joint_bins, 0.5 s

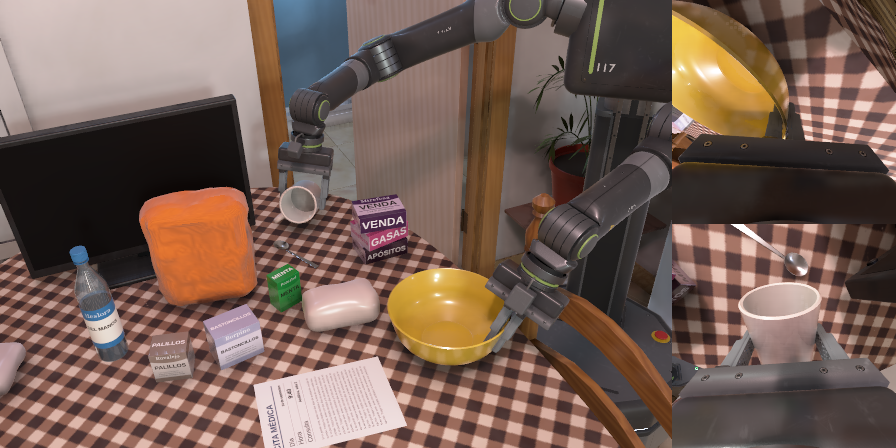R joints 2 66 84 62 -79 160, 438 -619 66, 18 -9 -98, 26 -96 13, 77. L joints 68 -17 17 13 -54 13, 702 -139 52, 33 -37 -87, 25 92 -30, 4. Torso joints 702. Camera 1444 -18 761, -74 -39 -55, -42 90 -6

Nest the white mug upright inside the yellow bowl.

82 156 130 229 214 67 156 128 128 128 128 128 128 1 128
